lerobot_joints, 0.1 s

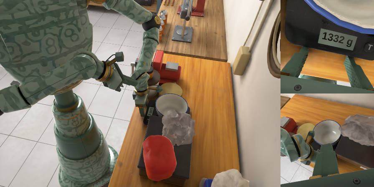R joints 62 3 -80 97 -142 59 -5, 360 216 319, 14 77 -62, 99 -16 1, 0. L joints 12 55 -57 106 56 -80 -61, 280 323 19, 9 9 -99, 71 -71 0, 68. Torso joints 598. Camera 881 -85 878, -59 37 -72, 53 85 1
{"right_j1.pos": 62.3, "right_j2.pos": 2.7, "right_j3.pos": -79.6, "right_j4.pos": 96.9, "right_j5.pos": -142.1, "right_j6.pos": 58.8, "right_j7.pos": -5.3, "right_grip.pos": 0, "left_j1.pos": 11.9, "left_j2.pos": 55.4, "left_j3.pos": -57.2, "left_j4.pos": 106.2, "left_j5.pos": 56.2, "left_j6.pos": -79.8, "left_j7.pos": -61.0, "left_grip.pos": 62, "t1.pos": 597.6}

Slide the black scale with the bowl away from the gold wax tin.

{"right_j1.pos": 62.3, "right_j2.pos": 2.6, "right_j3.pos": -79.6, "right_j4.pos": 96.6, "right_j5.pos": -141.9, "right_j6.pos": 58.7, "right_j7.pos": -5.4, "right_grip.pos": 0, "left_j1.pos": 13.7, "left_j2.pos": 56.3, "left_j3.pos": -56.3, "left_j4.pos": 102.6, "left_j5.pos": 58.3, "left_j6.pos": -77.4, "left_j7.pos": -65.4, "left_grip.pos": 62, "t1.pos": 597.6}
